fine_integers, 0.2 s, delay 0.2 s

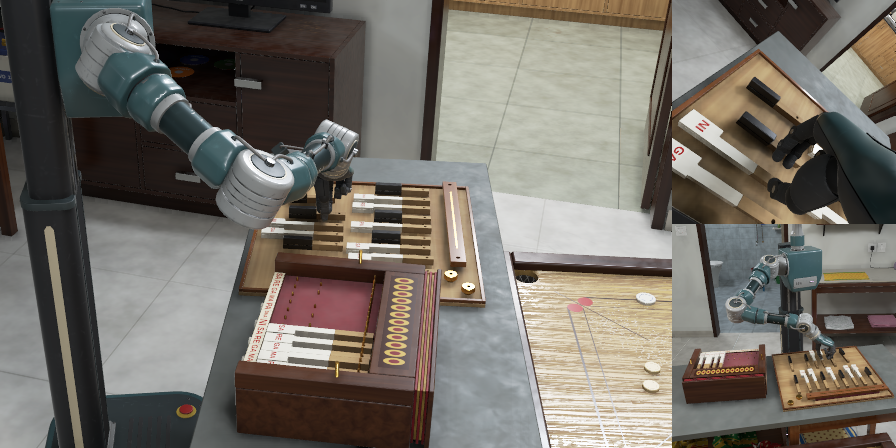R 437 -17 50, 0 -1 -100, 11 99 -1, 18, tips 15 31 124, 24 63 125, 6 63 125, -10 41 66, -21 39 60. Base. Camera 229 -1686 960, 12 86 -49, 99 -12 2
43691,-1728,5034,1746,31337,-167,1773,1540,3060,12411,2372,6330,12542,634,6335,12510,-994,4055,6622,-2149,3901,5983,0,0,0

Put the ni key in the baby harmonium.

43548,-1984,4063,1741,31311,-8,1780,1532,3050,12411,2325,6360,12600,567,6318,12492,-997,4068,6618,-2105,3976,5942,-21,4,3
